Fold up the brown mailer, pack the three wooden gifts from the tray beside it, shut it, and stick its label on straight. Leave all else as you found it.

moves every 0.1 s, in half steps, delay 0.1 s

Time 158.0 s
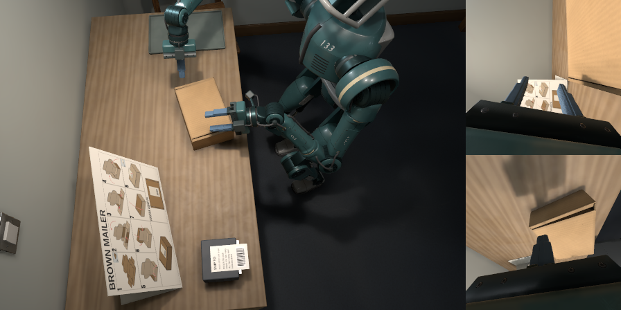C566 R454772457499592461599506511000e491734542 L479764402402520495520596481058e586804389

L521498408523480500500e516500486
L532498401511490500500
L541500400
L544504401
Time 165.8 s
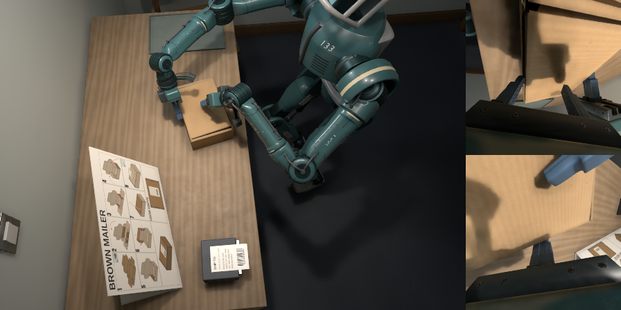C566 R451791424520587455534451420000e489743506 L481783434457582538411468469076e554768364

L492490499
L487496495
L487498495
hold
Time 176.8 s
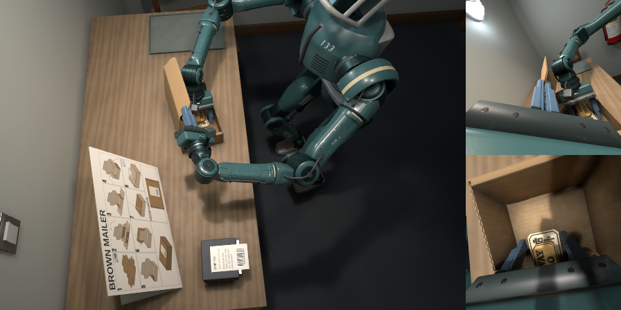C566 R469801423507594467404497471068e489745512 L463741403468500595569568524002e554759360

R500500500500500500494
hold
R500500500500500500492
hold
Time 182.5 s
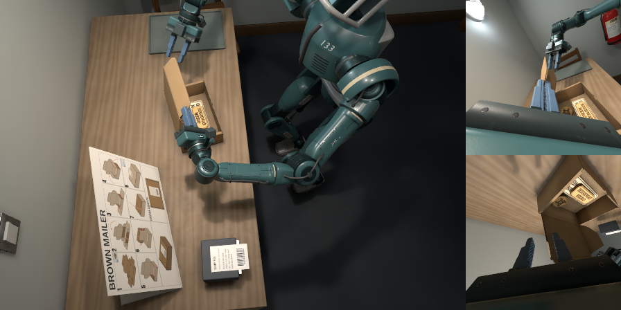C566 R448759463460569439587508452034e502724564 L463742403468500595569568524002e554760360

R490532475497502501492
R489526479500502500492
R487518483500500500492
R493512491500500500492
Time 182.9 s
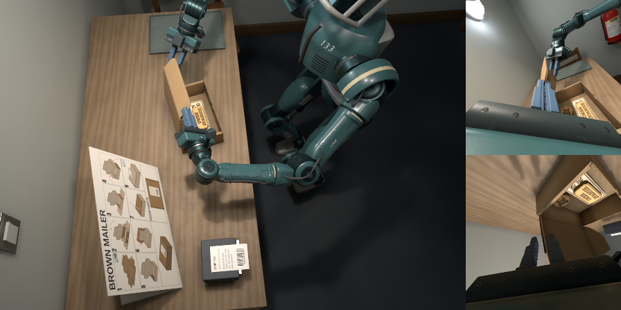C566 R446765458458568439586509450018e499726560 L463743403468500595569568524002e554760360

R499504497500500500492
R500500500500500500494
hold
R500500500500500500497
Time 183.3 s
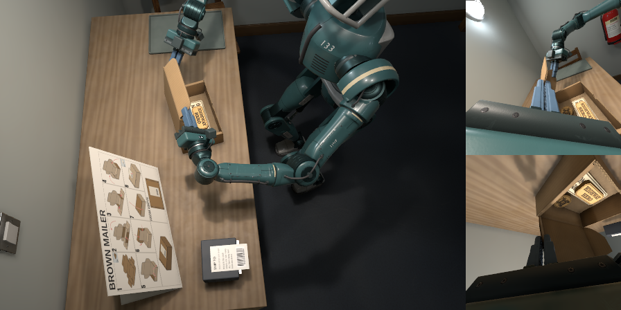C566 R445766458459568439587509451005e498727559 L463743403468500595569568524002e554760360

hold
hold
L500502500499500502500
L502504501496500516500
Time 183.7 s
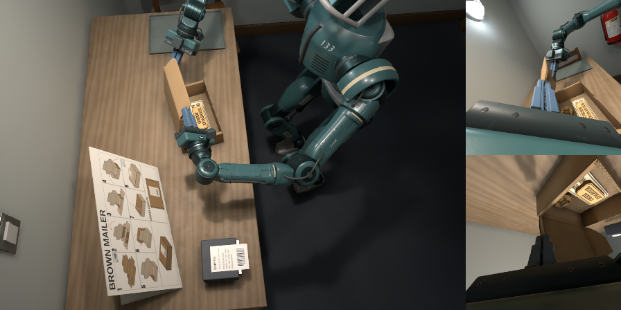C566 R445766458458568440586509450002e498727559 L463743403468500595569568524002e554760360

L504508501491500531500
L506512502489500536500
L506512502488500538500e507508498
L504514501486500538500e506506500
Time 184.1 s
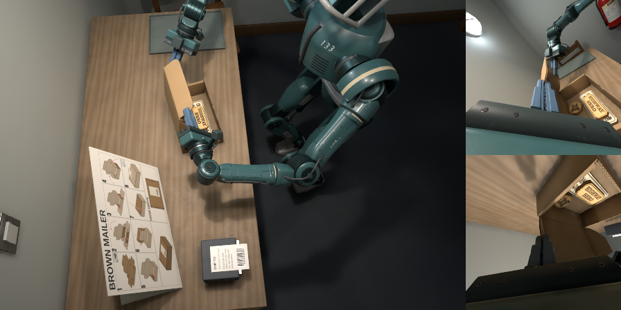C566 R445766458458568440586509450002e498727559 L464744403468499595551584518002e554762360

L502514501488500534522
L500510500492498523500
hold
R500500500
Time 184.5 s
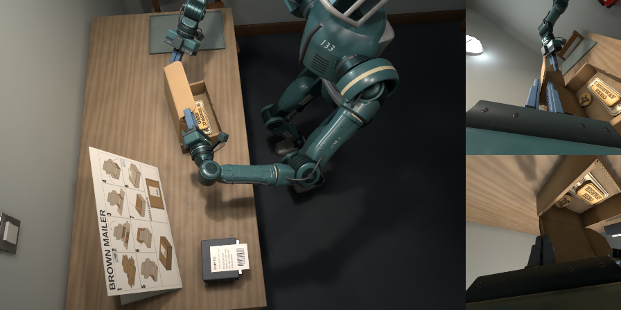C566 R445766458458568440586509451002e498726559 L465747404468500595533594512022e555764361

hold
hold
L502500494500500500511
L516500457
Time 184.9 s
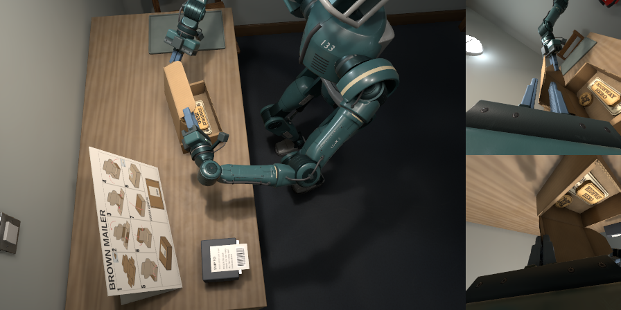C566 R445766458458568440587509451002e498726559 L465747403468500595533594512025e555764361

L528500423497500501508
L530500428484502509500
L526502456468504518500
L520504480462504522500
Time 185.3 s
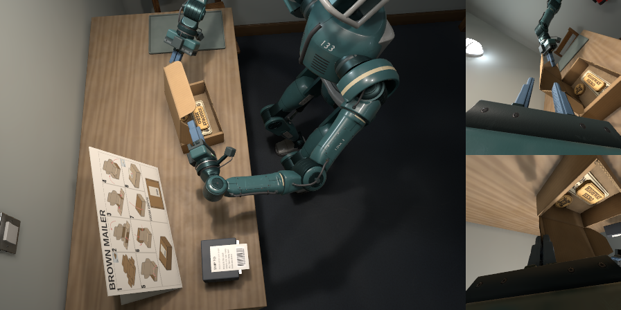C566 R445766458458568440587509451002e498726559 L471747389468509594526597499037e559760355

L515504488461504524500
L513504492461504524500
L513502494461504524503e514476479
L511504498461504524500
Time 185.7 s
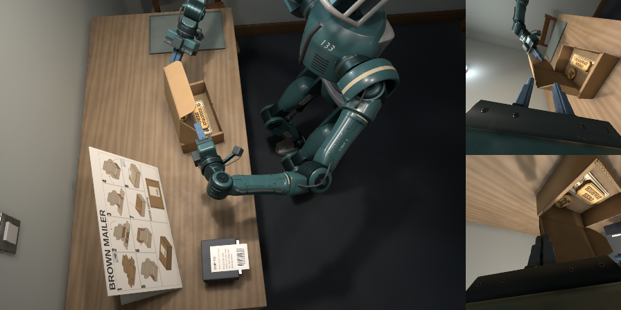C566 R445766458458568440587509451002e498727559 L474747387467530590507595470040e562755351

L511504498461504524500
L510504497462504522500
L509502499464504523500
L506504500463504525500
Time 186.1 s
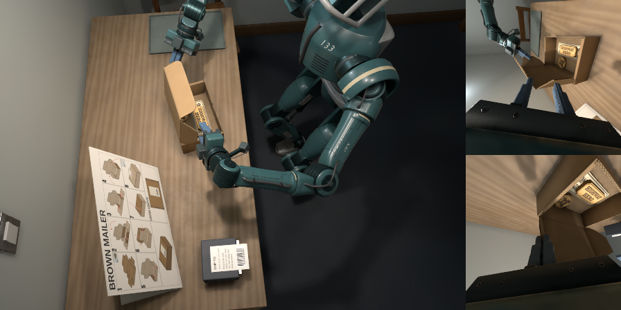C566 R445766458458568440587509451002e498727559 L476748387464547580492584447040e565753349

L504506501463504527500
L502506501463504525500
L502506501463506525500
L500506500463506525500
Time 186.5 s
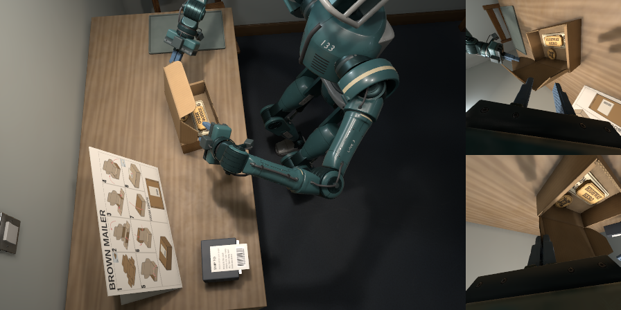C566 R445766458458568440587509451002e498727559 L477749387455560566475563426040e568751346

L500506500463504525500
L498508499463504525500
L498510499463504525500
L497510501461504524500e519494490
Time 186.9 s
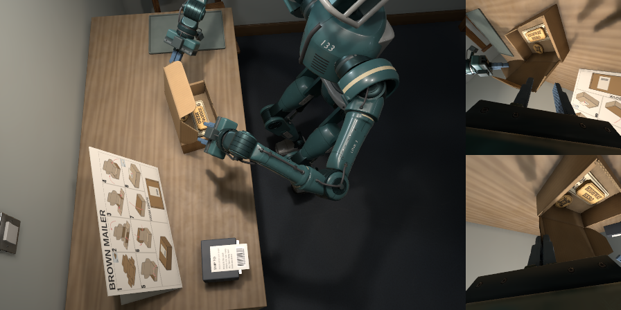C566 R445766458458568440587509451002e498727559 L477751387445567550462533414040e571750344

L497512501462502522500e516492491
L496518501464502523500
L489526500466502524493
L469544508476502515500
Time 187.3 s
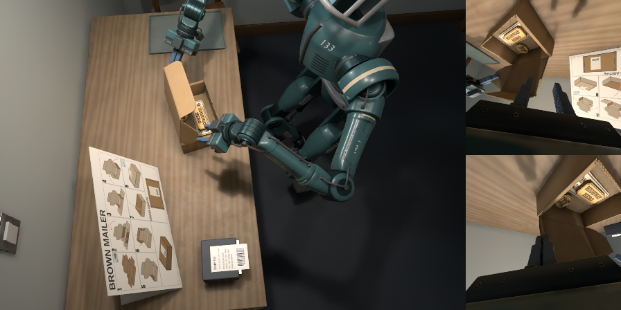C566 R445766458458568440587509451002e498726559 L476754387433568531457500410040e574750343

L454556515489502507500
L456552516497500503492
L469532510
L483514507500500500492
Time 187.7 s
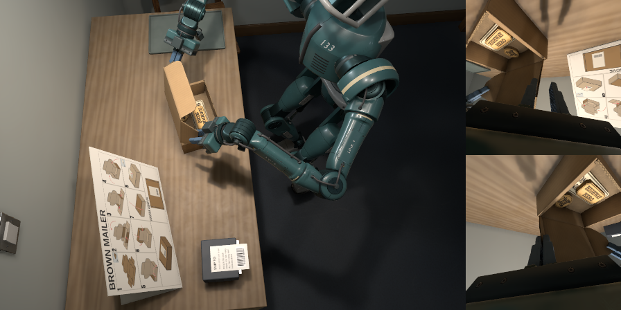C566 R445766458458568440587509451002e498726559 L467765390430566526457489410025e570755346

hold
L500500500500500500493
hold
L500500500500500500496
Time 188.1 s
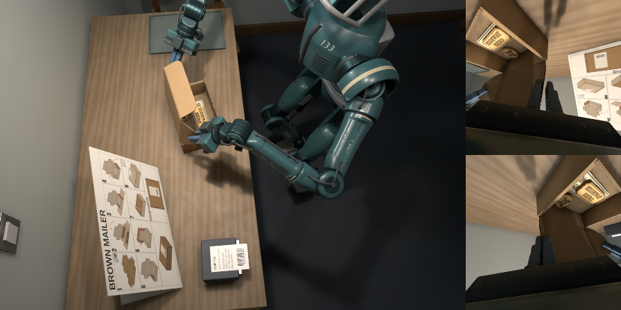C566 R445766458458568440587509451002e498726559 L466766390430566526457489411010e569755347

L500500500
L501500498500500500497
hold
hold
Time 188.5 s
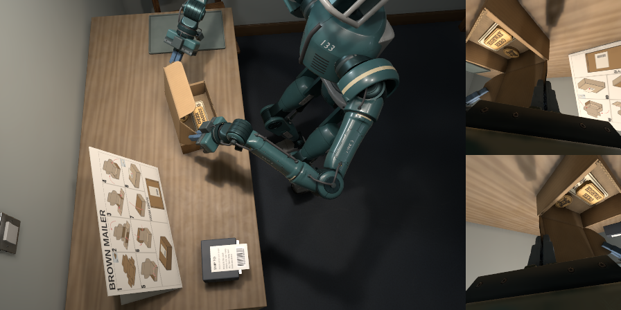C566 R445766457459568439587509451002e498726559 L466766390430566527456490411002e569755347

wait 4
Le499508504
Le493530514
L499498496e489546526
Le487550531
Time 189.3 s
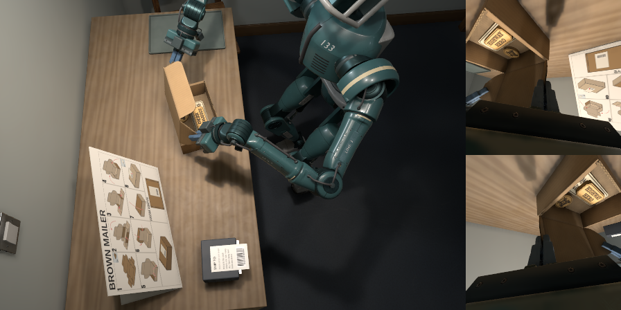C566 R445766457459568439587509451002e498727559 L466766390430566527456490411002e569758348

Le485550535
Le483550541
L499498497e482548544
L499498497499498502500e483544547
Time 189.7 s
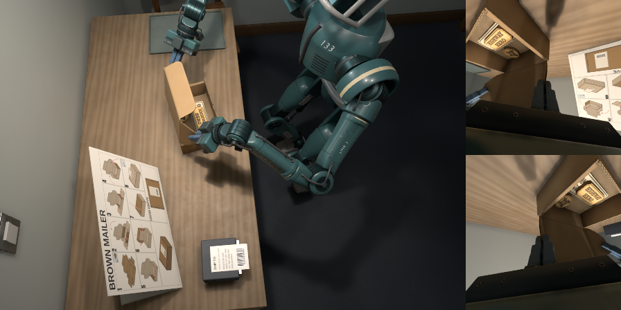C566 R445766457459568439587509451002e498727559 L466766390431567527456490411002e565769356

R499500502500502500500 Le487532536
hold
L501498496
hold
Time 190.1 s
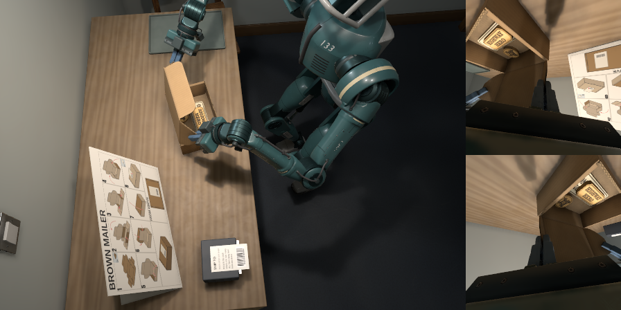C566 R445766457458568439587509451002e498727559 L466766390430567527456490411002e562776363

hold
R513500498499522497500 L507498505504476501500
R526502492498542495500 L515500512506454500500
R531502492496546494500 L518500515508452503500
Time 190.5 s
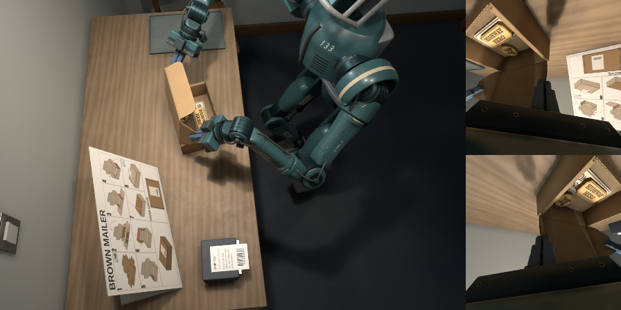C566 R448766456450567445578508438002e497726557 L467766392427566516471492405002e563778365

R527502491495544496500 L515500518506456502500
R522502491495544496500 L514500520506458502500
R522504491494542498500 L513500522506458502500
R525504490494542498500 L513500522507458505500
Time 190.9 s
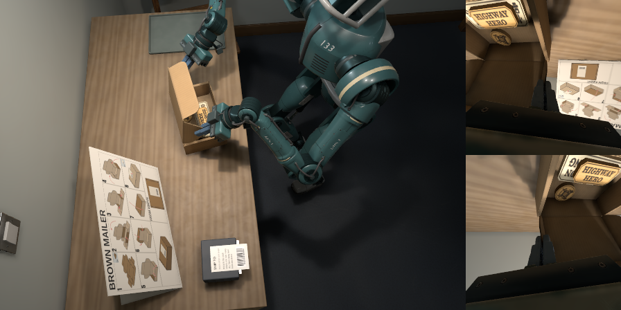C566 R453766454436566460557505418002e494727552 L470766395424565497500495400002e562781369

R527504491494540498500e481496442 L515502523507460505500
R531506492494540500500e483492443 L517502523506460506500
R534508493492536504500e485504441 L522506523505464510500
R532516499490524516500e490518464 L523514519498478523500
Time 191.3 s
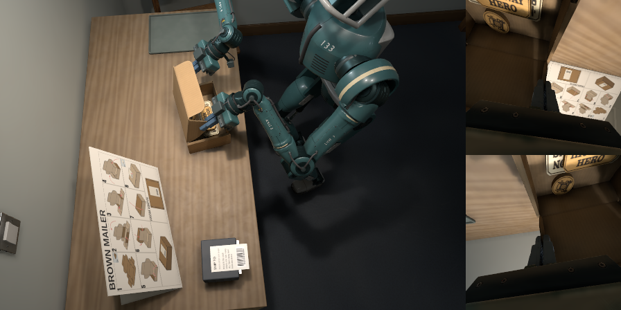C566 R459766453423561480525501403002e489727537 L475767401425560473535501406002e558785379

R528526504487510529500 L523520513492492533500
R525530507487500536500 L523526508488500538500
R521532507489498536500 L521526506486502538500
R519532507491498537500 L518528504486504538500
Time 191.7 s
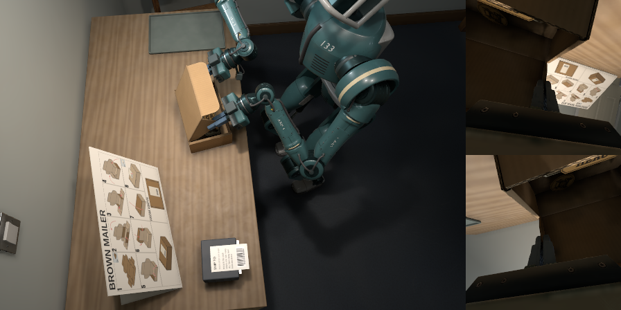C566 R464771454411539479522498403002e489733534 L479771402414538466538503407002e568792377

R516534508491496537500e501540485 L516530504484506537500
R512532509495490537500e502526490 L515528501481508534500
R509530510499488532500 L511526498481510529523
R506520506501492520500 L507516498488508517500
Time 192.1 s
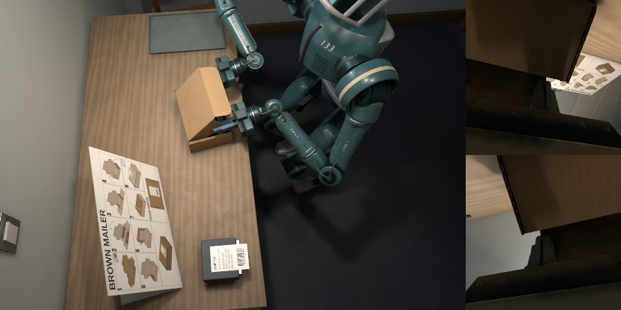C566 R467777455405510472529500404002e489741531 L483778403406509468532501405003e586796373

L502506501
hold
hold
hold
L506498502
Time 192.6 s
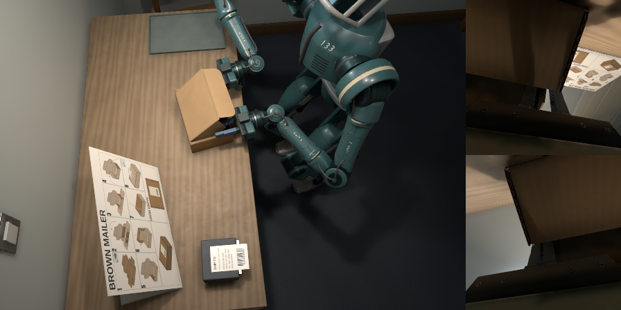C566 R468779456405505469531502405002e489743531 L483779403404504471529499404025e591796371

L543496516498502499500
L576496532495504496500e543502492
L565494549484514490500
L532494558475524482500
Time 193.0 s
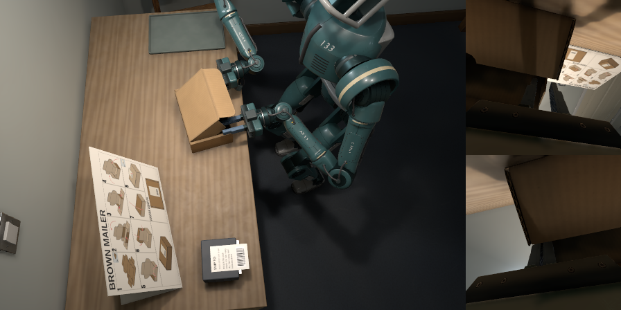C566 R468779456405505469531502405002e489743531 L492778406404504472528497404025e596797370

L507502556471528481500
L498510552469530480503
L494512545471530481500
L493514542471530481500
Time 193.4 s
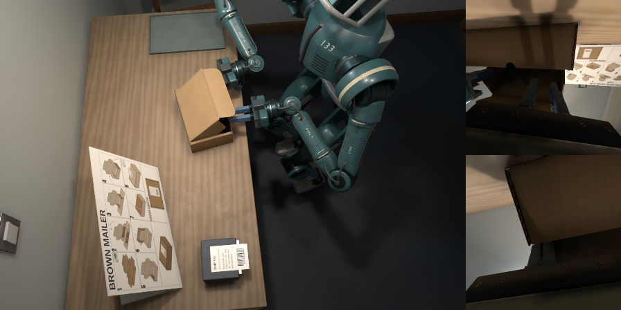C566 R468779456405505469531502405002e489743531 L496779420402515492503471404028e592792365

L495514538471530481500
L496514535470530478500
L497510533470530478500e449458475
L501504532472528477505e446456478
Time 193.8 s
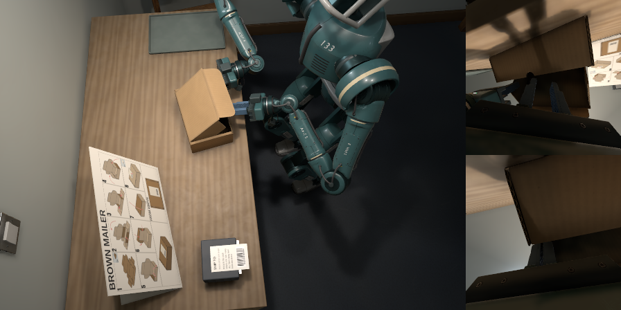C566 R468779456405505469531502405002e489743531 L495782427404528507480454413028e585787361

L509496529471526475500
L517486530471526475506
L521476529471526475500
L523468525471526475506
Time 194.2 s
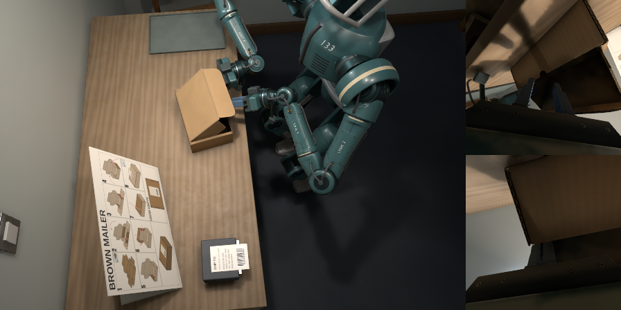C566 R468779456405505469531502405002e489743531 L497780434414548518454443432038e572778358

L523456523470528476500
L520444520470528483506
L499428508474528497500
L472412494479528511503
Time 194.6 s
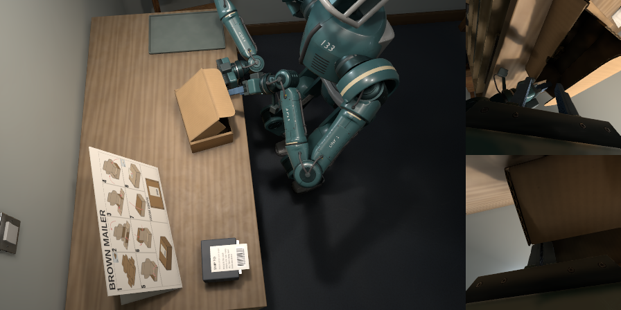C566 R468779456405505469531502405002e489743531 L501771439427565521433439458050e557765360

L445414482486524521500
L430426477490518522500
L435474479495512515500
L447520481499506508507
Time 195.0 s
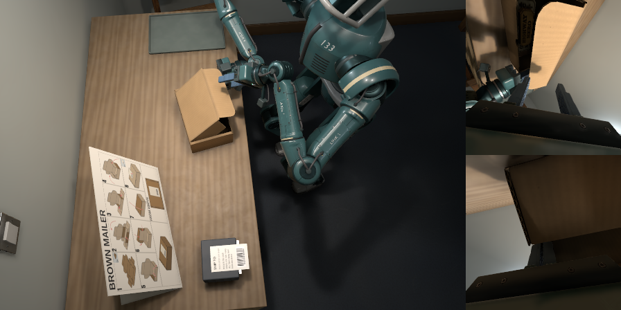C566 R468779456405505469531502405002e489743531 L491752436424560526435427478053e554753357

L466534488
L481526493
L491514497
hold
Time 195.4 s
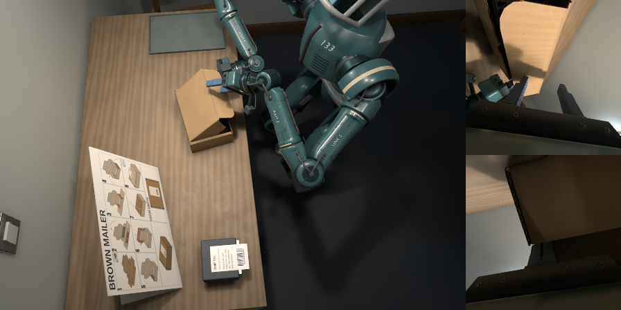C566 R468779456405505469531502405002e489743531 L483757433423557528437425480060e556756356

hold
hold
R500502500499500497519
hold
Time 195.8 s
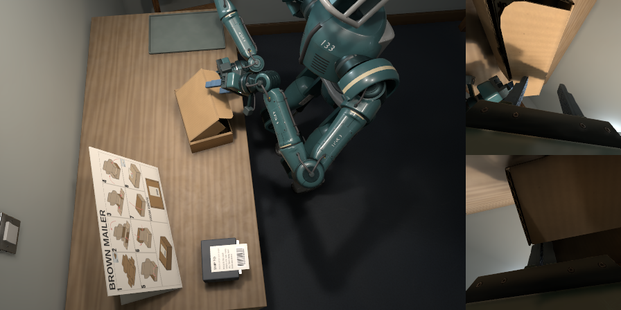C566 R468779456405505470531502405002e489743531 L483758433423557528437425480060e557757356

hold
hold
hold
hold
R512500502501502498500
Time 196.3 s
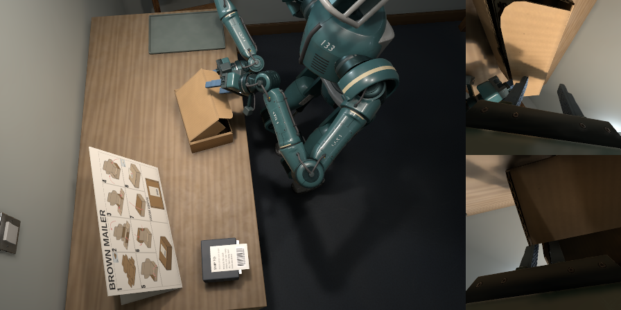C566 R468779456405506469531502405021e489743531 L483758433423557528437425480060e557757356

R533504508502504494500e506530502
R549508511503506492500e508542496
R555508513503508491500e506536483
R536504530502506488492e505512510
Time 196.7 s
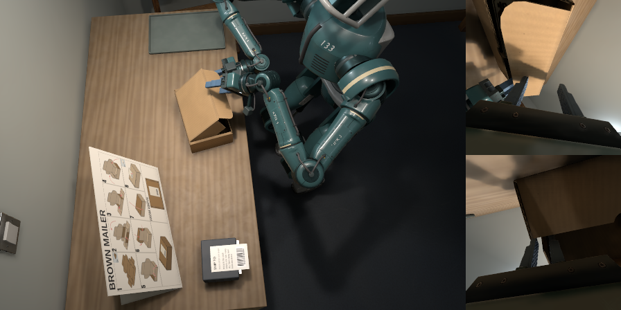C566 R474780457404510472528502404021e490748531 L483758433423557528437425480060e557757356

R503500569503504486500e508480571
R469496585507502479493e516450614
R449492569510500467494e527434618
R442490543511500459500e529428596
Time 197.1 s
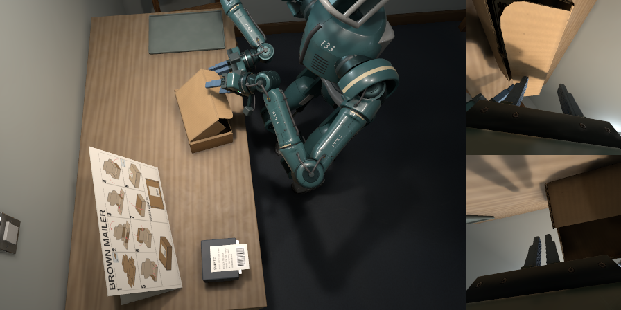C566 R476780470405522476525502403010e492745543 L483758433423557528437425480060e557757356

R444492520512500455497
R448494502509498457500
R451498493504494455500
R455502490499492455500
